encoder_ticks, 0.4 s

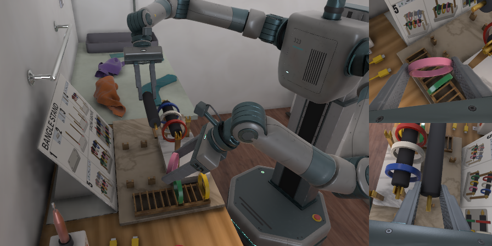R joints 103 44 -101 87 -60 58 -36, 722 -168 233, 19 57 -80, 95 -31 0, 35. L joints 61 26 -36 84 -112 83 -7, 788 122 174, 38 -55 -75, -73 -67 12, 79. Torso joints 657. Base. Camera 1072 590 682, -46 -69 -56, -85 53 4
3224,2547,904,3032,1364,2708,1637,35,2745,2342,1638,3004,772,2989,1965,79,657,0,0,2048

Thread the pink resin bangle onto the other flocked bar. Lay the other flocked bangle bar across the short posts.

3318,2610,886,3258,1325,2675,1818,0,2823,2346,1661,3029,929,3120,1842,69,656,0,0,2048
